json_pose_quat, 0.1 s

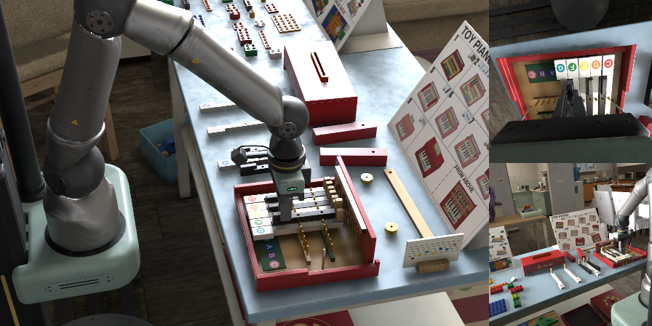R 426 -133 69, 1 1 -100, 6 100 1, 10. Base. Camera 122 -1170 1059, 17 76 -63, 98 -22 -1
{"arm": {"position": [0.426, -0.133, 0.069], "rotation": [0.005, 0.028, 1.000, 0.003], "gripper": 0.010}, "base": [0.000, 0.000, 0.000]}

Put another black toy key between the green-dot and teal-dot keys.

{"arm": {"position": [0.426, -0.133, 0.058], "rotation": [0.005, 0.028, 1.000, 0.002], "gripper": 0.000}}
